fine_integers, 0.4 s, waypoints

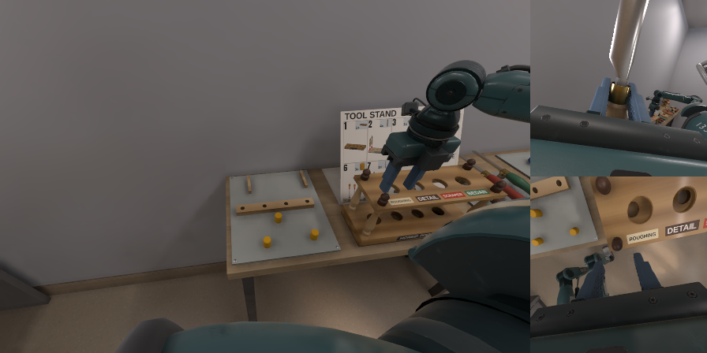R 293 -435 197, 2 0 -100, -28 -96 0, 46. L 335 342 506, 46 -83 32, -87 -48 1, 26. Base. Head -25 42. Camera 105 -35 525, 67 -31 -67, -42 -91 0
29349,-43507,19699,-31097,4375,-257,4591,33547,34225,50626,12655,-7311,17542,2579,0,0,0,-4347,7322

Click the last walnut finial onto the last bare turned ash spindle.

29317,-43489,19847,-31023,4535,-153,4591,33533,34201,50695,12682,-7358,17503,6,1,-126,-2,-4344,7321
